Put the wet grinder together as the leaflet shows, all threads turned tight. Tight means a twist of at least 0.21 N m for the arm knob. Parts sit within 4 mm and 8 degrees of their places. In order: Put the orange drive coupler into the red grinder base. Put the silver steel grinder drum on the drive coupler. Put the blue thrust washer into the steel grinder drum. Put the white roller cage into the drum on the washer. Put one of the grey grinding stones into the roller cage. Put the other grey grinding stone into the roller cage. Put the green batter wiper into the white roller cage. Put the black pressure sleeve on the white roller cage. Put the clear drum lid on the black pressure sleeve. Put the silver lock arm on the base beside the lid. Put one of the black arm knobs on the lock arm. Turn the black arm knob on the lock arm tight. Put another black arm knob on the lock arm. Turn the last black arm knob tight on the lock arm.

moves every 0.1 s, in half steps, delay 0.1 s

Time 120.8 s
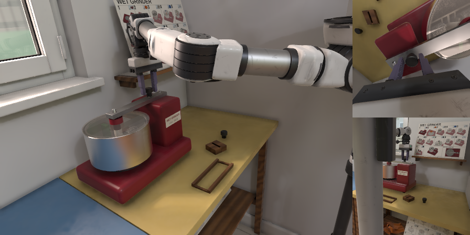C523 R473559457500600500429500430039e511519378

R500500500500392500500
R498500500500392500500
R500500500500392500500
R500500500502390500500
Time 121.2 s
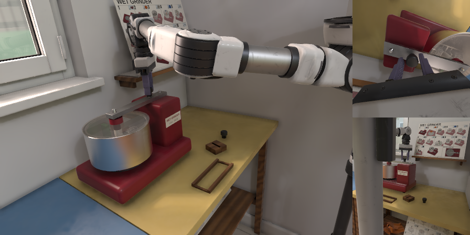C523 R473559457500600500497500400039e512517378

R500500500502390500500
R500500498500392500500
R500500500500392498500
R500500500502390498500
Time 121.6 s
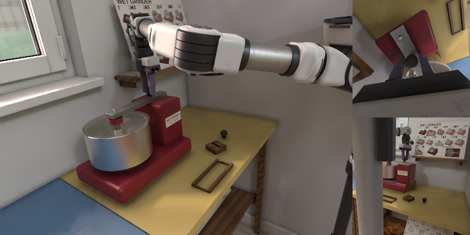C523 R473559457500600500569500428039e512515377

R500500500502390500500
R500500500500392500500
R500500502500392500500
R500498502500392500500
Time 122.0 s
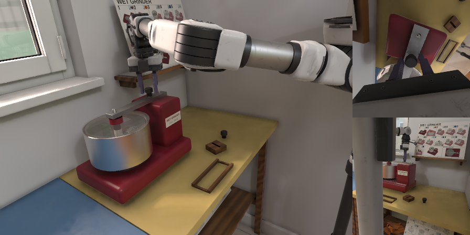C523 R473559457500600500600500498039e513512377

R500498500500392500500
R500500498500392500500
R500500500500390500500
R500500500502390500500
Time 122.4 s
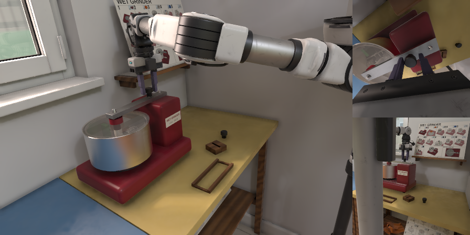C523 R473559457500600500572500569039e513509377

R500500500502392500500
R500500498500392500500
R500500500500392498500
R500500502500390500500
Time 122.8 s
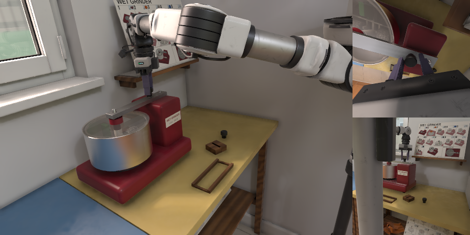C523 R473559457500600500502500600039e515505377

R500500500500390500500
R500498500500392500500e504488500
R500500500502400500500e496510496
R500500500502434500500
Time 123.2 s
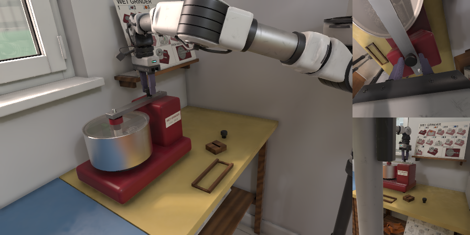C523 R473559457500600500430500572039e516502378

hold
hold
R500500500500500500478
hold
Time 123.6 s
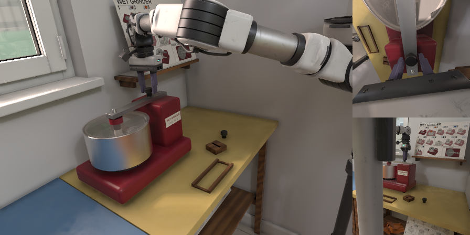C523 R473559457500600500413500549039e515503377

hold
hold
hold
hold
R500500500500508500500
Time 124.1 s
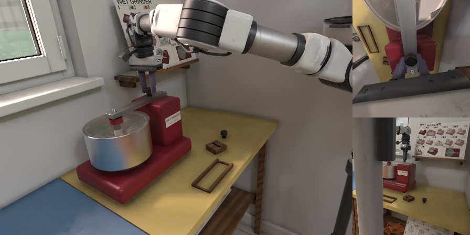C523 R473559457500600500413500549028e515503377

R500500500498548500500
R500500500498590500500
R500500500500610500500
R500500502500614500500
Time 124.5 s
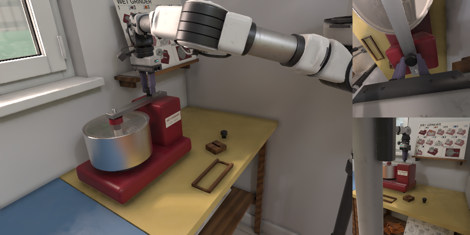C523 R473559457500600500433500574028e515505377

R498500502500616500500
R498500502500618500500
R498500502500618502500
R498500504500616502500
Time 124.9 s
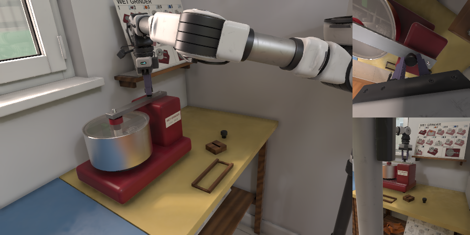C523 R473559457501600500509500600028e514509377

R498500504500616502500
R500500504500616502500e493522505
R499500506500616502500
R499500506500618502500
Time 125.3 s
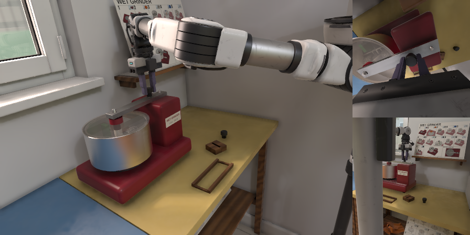C523 R473559457501600500580499560028e513512377

R499500506500618502500
R499500506500618502500
R501500506502616502500
R501500506502616500500
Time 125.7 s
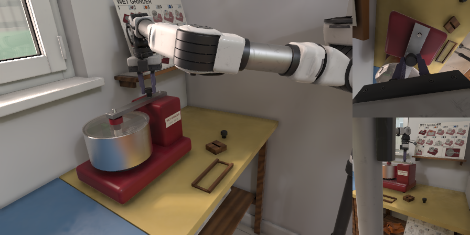C523 R473559457501600499598499481028e512515377

R503500506502618500500
R503500506502618500500
R503500506502618500500
R504500504502616500500
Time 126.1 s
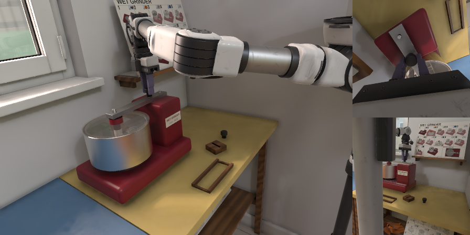C523 R473559457500600499552499415028e512517377

R506500505500616500500
R506500505500618500500
R506500505500618500500
R506500503500610500500
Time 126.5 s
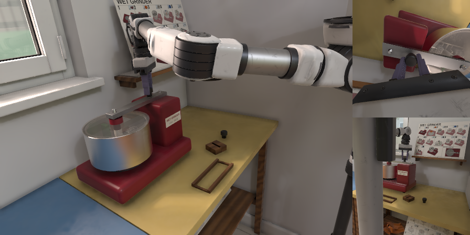C523 R473559457500600500471499404028e511518378

R504500502500570500500
R504500502500528500500
hold
hold
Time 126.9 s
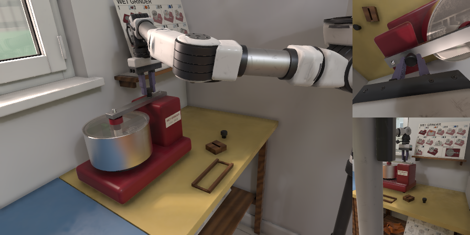C523 R473559457500600500428500431028e511519378

R504500502500500500511
hold
hold
hold
hold
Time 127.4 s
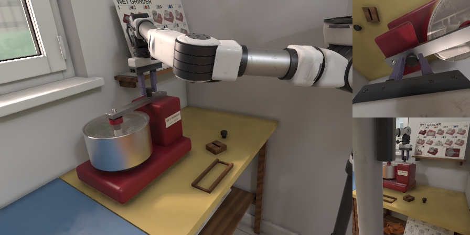C523 R473559458500600500427500431039e511519378

hold
R500500498500492500500
R500500498500454500500
R500500500500412500500
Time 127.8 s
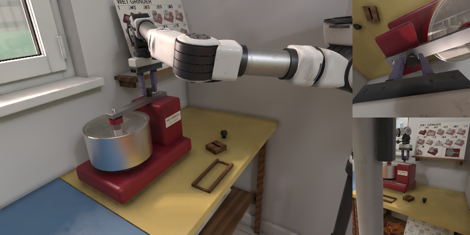C523 R473559457500600500431500427039e511519378

R500498500502390500500
R500498500502384500500e500498498
R500500500500384498500
R500502500500384498500
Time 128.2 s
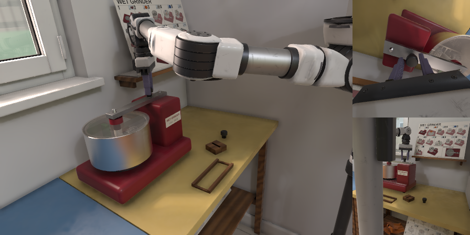C523 R473559457499600500503500400039e511518377

R500500500500384500500
R500500500500384500500
R500500500502384500500
R500500500502384500500
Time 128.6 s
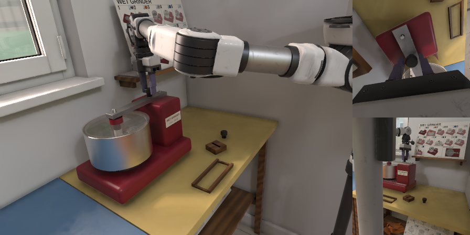C523 R473559458500600500576500435039e512516378

R500500500500384500500
R500500500500386498500
R500500500500386500500
R500498500500384500500
